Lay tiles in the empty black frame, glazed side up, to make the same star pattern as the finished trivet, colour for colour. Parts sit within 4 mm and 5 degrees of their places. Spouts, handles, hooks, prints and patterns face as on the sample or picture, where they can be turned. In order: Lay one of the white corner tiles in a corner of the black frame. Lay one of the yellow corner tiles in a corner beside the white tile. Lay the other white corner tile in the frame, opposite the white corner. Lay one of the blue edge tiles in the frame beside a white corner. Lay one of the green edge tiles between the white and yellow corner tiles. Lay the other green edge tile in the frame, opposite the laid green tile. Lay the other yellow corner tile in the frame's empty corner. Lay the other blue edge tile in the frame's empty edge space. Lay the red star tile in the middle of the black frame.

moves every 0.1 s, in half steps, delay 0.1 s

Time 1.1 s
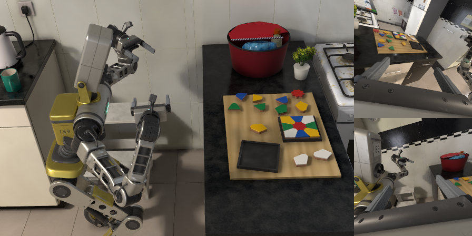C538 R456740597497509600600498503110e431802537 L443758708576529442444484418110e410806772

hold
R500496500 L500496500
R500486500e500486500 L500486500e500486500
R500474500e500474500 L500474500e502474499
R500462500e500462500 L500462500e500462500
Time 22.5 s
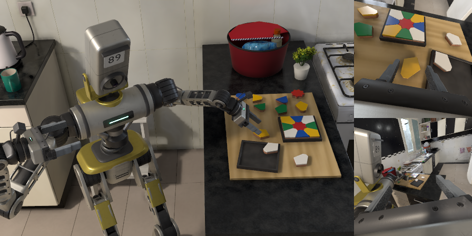C538 R408702503586509551551498414110e343764496 L564811633573568491487500401065e466794675

hold
L502506499
L510516498
L514522498500502500500
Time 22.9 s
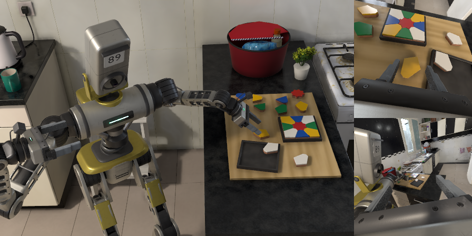C538 R408702503586509551551498414110e343764496 L565813632573568491487500401065e466794674

L513526499
L508524499
L504518498
L502510499
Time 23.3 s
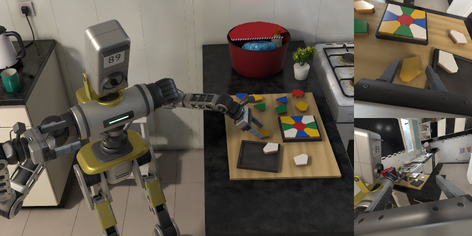C538 R408702503586509551551498414110e343764496 L567818632573568490486500401065e466796673

L500504500
hold
L500500500498500501476
hold
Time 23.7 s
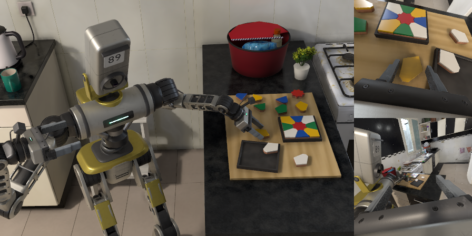C538 R408702503586509551551498414110e343764496 L567818632572568490486500401053e466796673

hold
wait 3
L500488500
L500476496500502500500
L503462477502508499500
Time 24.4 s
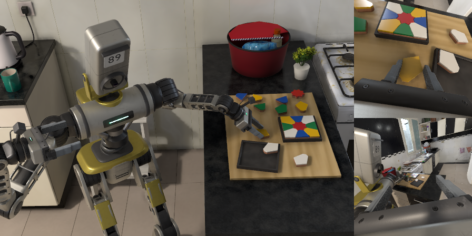C538 R408702503586509551551498414110e343764496 L567816632572568489486500401053e467795673

L508454456500514500500
L509460427500522500500
L510472405500528500500e573490498
L506484396500530500500e575492493
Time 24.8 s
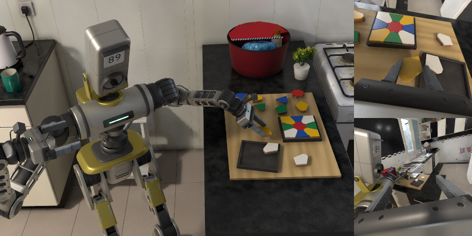C538 R408702503586509551551498414110e343764496 L569808620571568481474500403053e479793674

L504490394500530500500e572494485
L498498395500530500500e565496479
L495504398500530500500e562494478
L492510412498526501500
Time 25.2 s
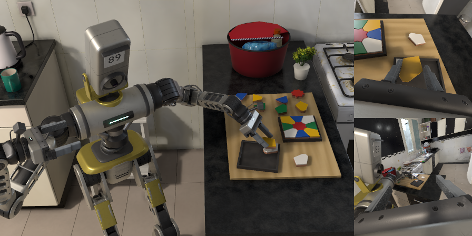C538 R408702503586509551551498414110e343764496 L569807598565569466453501412053e494792670

L491512430498520501500
L492514456500514500500
L494516476500508500500
L498510490
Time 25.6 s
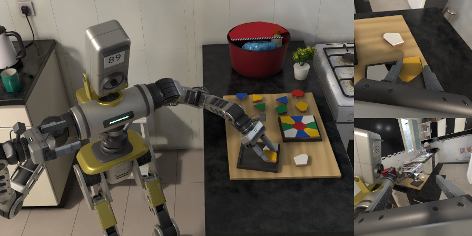C538 R408702503586509551551498414110e343764496 L568810584559569458442500419053e500792667

hold
hold
hold
L501506502
L501510502
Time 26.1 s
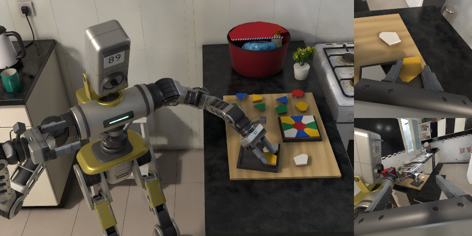C538 R408702503586509551551498414110e343764496 L568811584559569457442500419053e499792667

L500514500
L500514500
L500514500
L500514500
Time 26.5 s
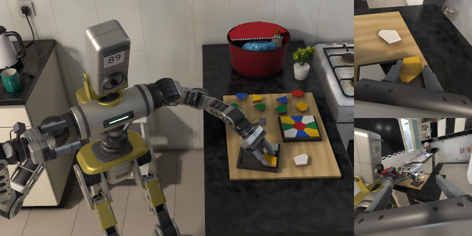C538 R408702503586509551551498414110e343764496 L568813584559569457442500419053e498793667

L500512500
L500510500
L500508500
L500506500
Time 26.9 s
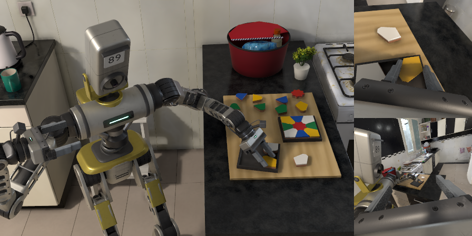C538 R408702503586509551551498414110e343764496 L568816584559569457442500419053e497794667

hold
L500502500
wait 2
L500502500501500502510
L500502500501500502508
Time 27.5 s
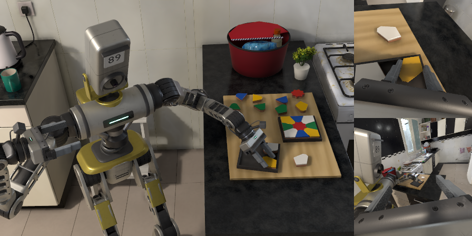C538 R408702503586509551551498414110e343764496 L568816584559568457442500419053e497794667

hold
hold
L500494500
L500484500
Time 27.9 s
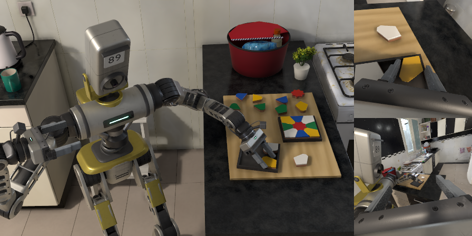C538 R408702503586509551551498414110e343764496 L568817584559569458442500419061e497794667

L509470501499502498500
L526456504
L549458508499504498526e535472501
L574470511498508496500e539468499
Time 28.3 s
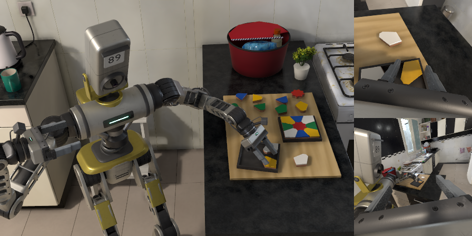C538 R408702503586509551551498414110e343764496 L573808585559568456440500420070e502790667

L590486514496510495500
L593496516496508495500
L583506513497506497500
L567514511497506497500
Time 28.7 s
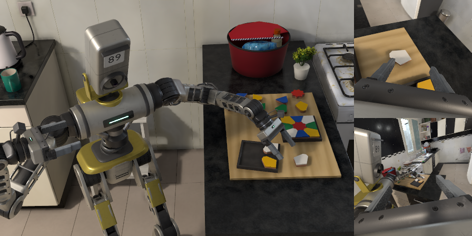C538 R408702503586509551551498414110e343764496 L592807588557565451435500424087e510785665

L547520509498504496500
L526520504499502498500
L510514502
L503506501
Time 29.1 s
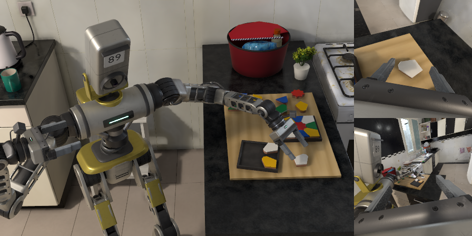C538 R408702503586509551551498414110e343764496 L599811589557564449433500425087e512785663

hold
hold
L504510494
L509520490
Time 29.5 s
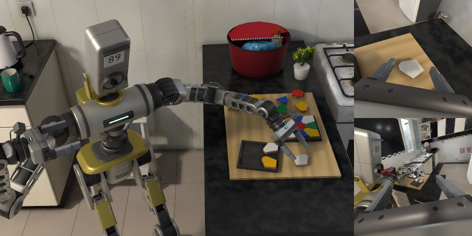C538 R408702503586509551551497414110e343764496 L599812589557564449434500425087e513785663

L510526492
L508526492
L504520494
L504512498
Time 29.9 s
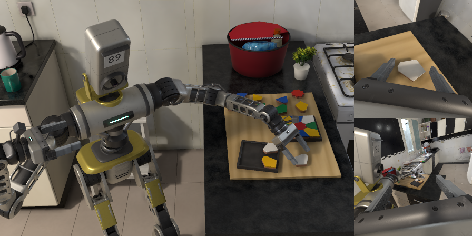C538 R408702503586509551551498414110e343764496 L601817587557564449434500425087e514786661

L500508500
hold
hold
L500498500500500500476
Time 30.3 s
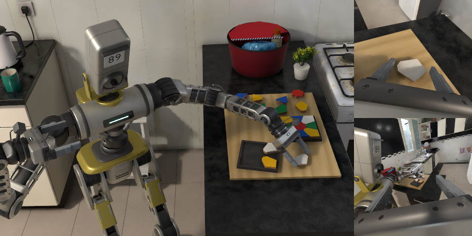C538 R408702503586509551551498414110e343764496 L601818587557564449434500425087e514786661

hold
L500500500
hold
hold
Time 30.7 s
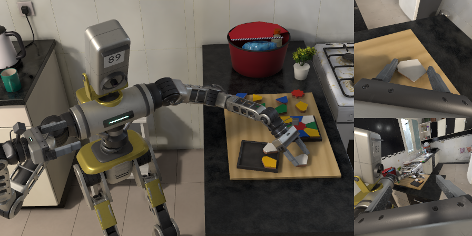C538 R408702503586509551551498414110e343764496 L601818587557564449434500425074e514786661

hold
L500486500
L496470500500502500500
L470456501499506498500
L441454503499510498500
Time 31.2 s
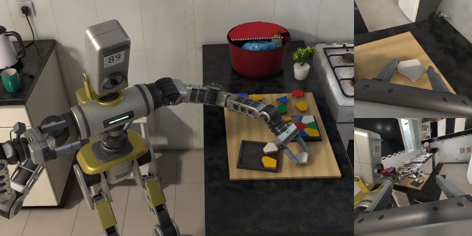C538 R408702503586509551551498414110e343764496 L599813587556564448432500427074e513785663

L413462504500512500500
L396474504500516500500
L388486506500518500500e433508541
L385492504500518500500e430504540
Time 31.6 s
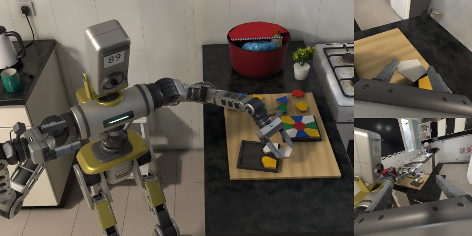C538 R408702503586509551551498414110e343764496 L578806588551564442425500434074e501787671

L385498504501518502500e426504535
L389504503500518500500e418516521
L399512503498516501500e417526509
L416516502498514501500e426520505
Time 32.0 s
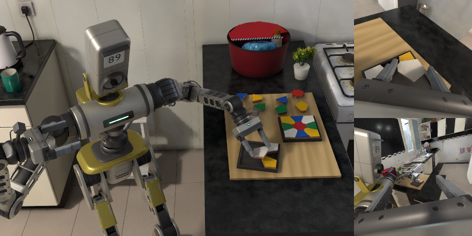C538 R408702503586509551551497414110e343764496 L555807589544564436417501444074e484790675

L444518501e446514501
L470516501501504502500e467514494
L487512501
L496504500500502500500
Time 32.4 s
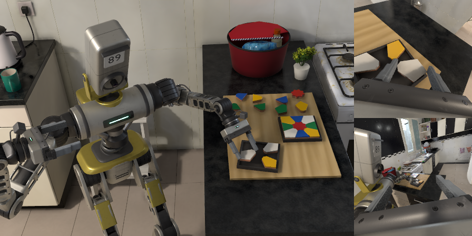C538 R408702503586509551551498414110e343764496 L547810589540564435415500447074e475793675

hold
hold
L502506499
L500512500
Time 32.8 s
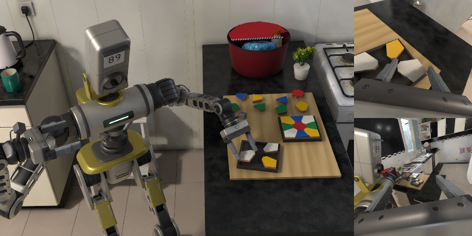C538 R408702503586509551551498414110e343764496 L546811589540564434415500448074e475793675

L500514500
L500514500
L500514500
L500514500
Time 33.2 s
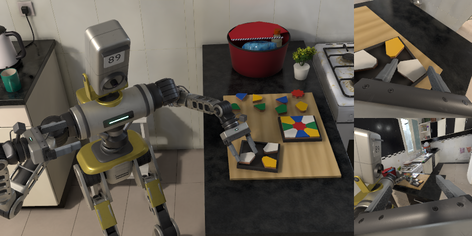C538 R408702503586509551551498414110e343764496 L546814589540564434415500448074e474794674

L500514500
L500512500
L500508500
L500506500
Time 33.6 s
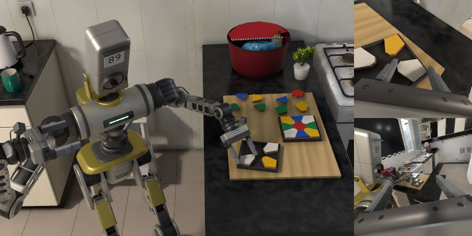C538 R408702503586509551551498414110e343764496 L546816589540564434415500448074e473794674

hold
hold
L500502500500500500510
L500502500500500500509
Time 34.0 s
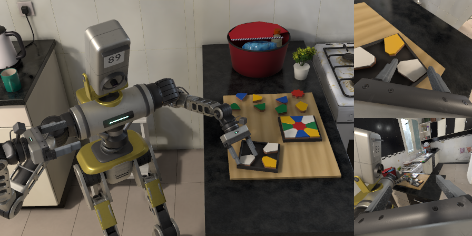C538 R408702503586509551551498414110e343764496 L546817589540564434415500448084e473794674

hold
hold
L500492500
L500478500
L510464518500494500500
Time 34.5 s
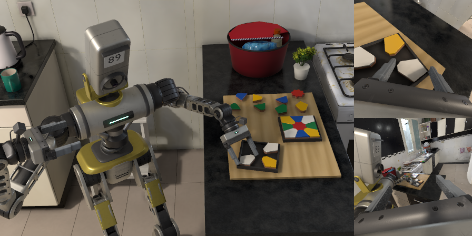C538 R408702503586509551551498414110e343764496 L546815589540564434415500448083e473794674

L528456547503482501500
L545458572503472501474e490498502
L555468590503464501500
L558480599501460502500
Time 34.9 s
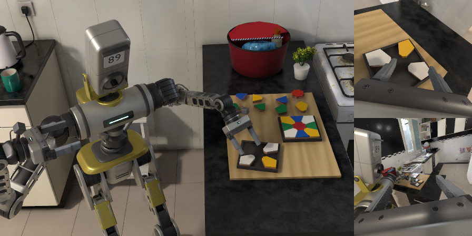C538 R408702503586509551551498414110e343764496 L555806603551565444426500433057e472793675

L559486601501460502500
L559490601503460501500
L557492602503460501500
L555494601501460502500
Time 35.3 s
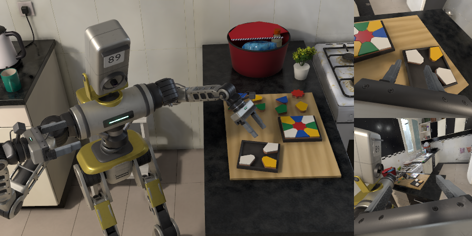C538 R408702503586509551551498414110e343764496 L567804625564566462449500414057e471792676

L555496601501460502500
L554498599503460501500
L551500598503460501500
L550502599501460502500
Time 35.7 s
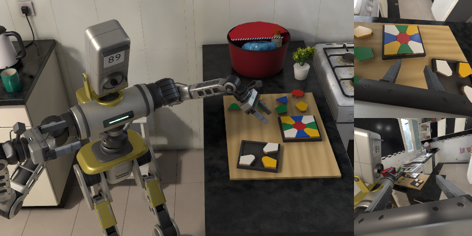C538 R408702503586509551551498414110e343764496 L577803644571567480472500404057e474792675

L551502598501460502500
L551504596502460504500
L548506595502460504500
L546508596501460502500
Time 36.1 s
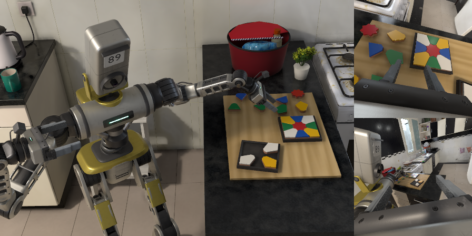C538 R408702503586509551551498414110e343764496 L588804665572569501502500400057e482791675

L546512596501460502500
L545516587501464502500
L538520575501468502500
L528522558500474500500
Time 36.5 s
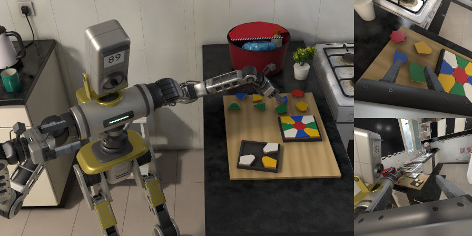C538 R408702503586509551551498414110e343764496 L597807685568571521529500404057e492789673

L516524534500484500500
L509518516502492499500
L504508505
L500502500500500500500
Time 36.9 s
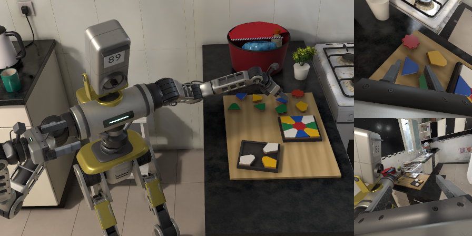C538 R408702503586509551551498414110e343764496 L600811691565570528539500408057e494789672

hold
L500500500
L503506501
L508514503
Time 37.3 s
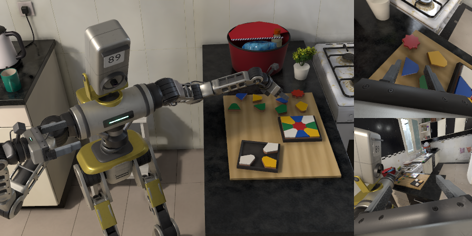C538 R408702503586509551551498414110e343764496 L600811691565571528539500408057e494789672

L510522504500502500500
L510526504
L508522503
L504516500
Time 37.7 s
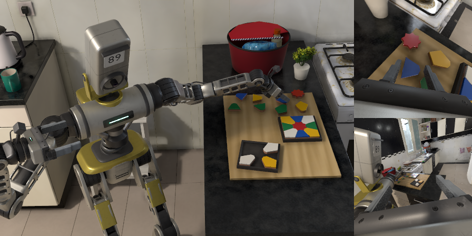C538 R408702503586509551551498414110e343764496 L602816692565571527538500408057e496790671

L502510499
L500506500
hold
hold
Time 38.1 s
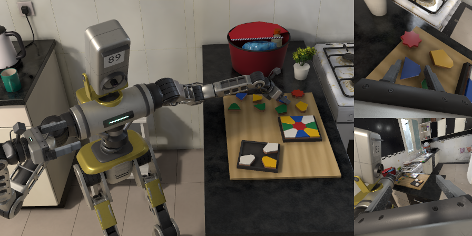C538 R408702503586509551551498414110e343764496 L603818692565571527538500408057e496790671

L500500500500500500476
hold
hold
hold
